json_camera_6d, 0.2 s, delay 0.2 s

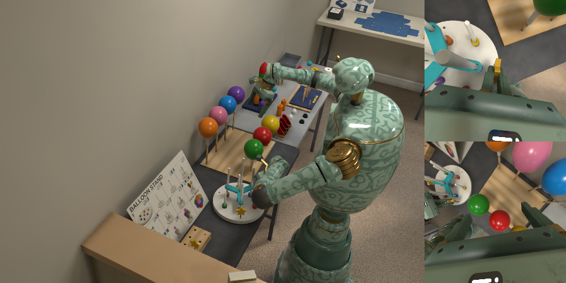R 211 -161 2064, -38 80 46, -39 -59 71, 109. L 226 193 2001, -28 41 87, 86 -29 42, 9. Base. Camera 1497, 4 -78 -62
{"right": {"position": [0.211, -0.161, 2.064], "rotation": [-0.842, -0.088, -0.533, -0.387, -0.589, 0.709], "gripper": 0.109}, "left": {"position": [0.226, 0.193, 2.001], "rotation": [-0.426, -0.864, 0.267, 0.859, -0.294, 0.420], "gripper": 0.009}, "base": [0.000, 0.000, 0.000]}

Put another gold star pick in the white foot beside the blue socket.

{"right": {"position": [0.211, -0.161, 2.064], "rotation": [-0.842, -0.088, -0.533, -0.388, -0.589, 0.709], "gripper": 0.109}, "left": {"position": [0.226, 0.201, 2.007], "rotation": [-0.424, -0.865, 0.268, 0.862, -0.295, 0.412], "gripper": 0.000}, "base": [0.000, 0.000, 0.000]}
